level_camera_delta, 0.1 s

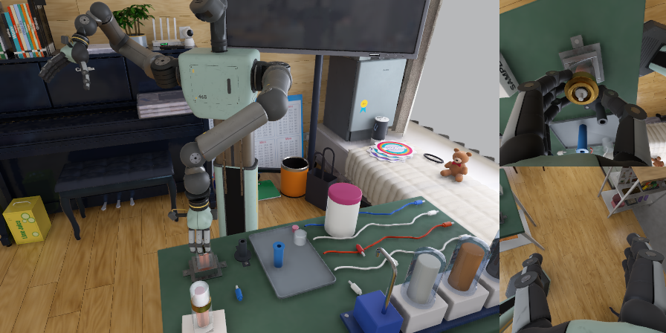R -673 294 1190, -21 73 -65, -97 -24 4, 126, tips 0 -75 145, 23 74 147, 0 74 147, -23 74 147. L -161 727 799, 0 100 -3, 3 3 100, 45, tips 0 30 145, 23 -24 146, 0 -32 147, -23 -23 146. Base. Camera 838, -1 48 87, 100 1 0

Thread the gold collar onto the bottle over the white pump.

R500500500500500500500 L500501500500517500485t500485496i500505498m500517497r500504499 B500500500
